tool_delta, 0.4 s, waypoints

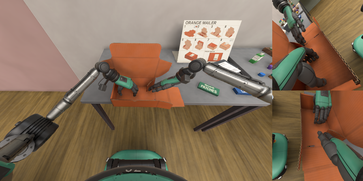R 166 432 290, 5 94 -33, -81 23 53, 29, tips 55 104 74, 27 143 97, 4 153 103, -18 145 98, -40 122 86. L -53 458 327, 0 100 1, -100 0 2, 68, tips 15 -5 125, 21 -88 125, 4 -87 125, -13 -88 122, -27 -91 109. Base. Head 0 43. Camera 1255, 0 79 61, 100 0 0

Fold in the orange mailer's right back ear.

R522553504505490515501t500500501i500500500m500500499r501498502 L500502512500501500497t500497500i500501500m500500500r500500500l500500500 B500500500
